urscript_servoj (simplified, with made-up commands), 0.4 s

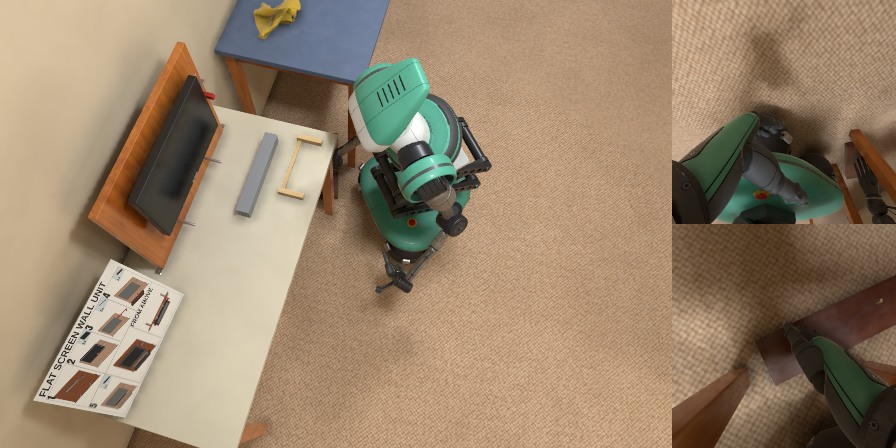R joints 22 2 16 41 27 -27 44, 335 -253 97, 8 66 -75, 22 -74 -63, 30, tips 55 104 74, 26 143 97, 5 154 101, -17 145 97, -40 123 85. L joints 2 14 19 80 54 -84 56, 272 263 279, -6 -96 -27, 10 -27 96, 96, tips 15 12 123, 21 -106 124, 4 -106 125, -13 -106 122, -28 -104 102. Torso joints 17. Base. Camera 675 751 2302, -12 -34 -93, -93 37 -2
right: servoj([0.3759, 0.0379, 0.2869, 0.7089, 0.4638, -0.4627, 0.7716])
right: rq_move(176)
right: set_thumb([0.055, 0.104, 0.074])
right: set_index([0.026, 0.143, 0.097])
right: set_middle([0.005, 0.154, 0.101])
right: set_ring([-0.017, 0.145, 0.097])
right: set_little([-0.040, 0.123, 0.085])
left: servoj([0.0285, 0.2386, 0.3387, 1.3986, 0.9486, -1.4735, 0.9740])
left: rq_move(0)
left: set_thumb([0.015, 0.012, 0.123])
left: set_index([0.021, -0.106, 0.124])
left: set_middle([0.004, -0.106, 0.125])
left: set_ring([-0.013, -0.106, 0.122])
left: set_little([-0.028, -0.104, 0.102])
set_torso([0.017])
set_base([0.000, 0.000, 0.0000])

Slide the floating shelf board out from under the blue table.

right: servoj([0.3247, 0.0056, 0.2859, 0.7757, 0.4278, -0.4965, 0.8056])
right: rq_move(181)
right: set_index([0.027, 0.143, 0.097])
right: set_middle([0.003, 0.149, 0.106])
right: set_little([-0.040, 0.123, 0.084])
left: set_thumb([0.016, 0.013, 0.123])
left: set_index([0.021, -0.105, 0.124])
left: set_little([-0.028, -0.105, 0.102])
set_base([0.000, 0.000, -0.0001])
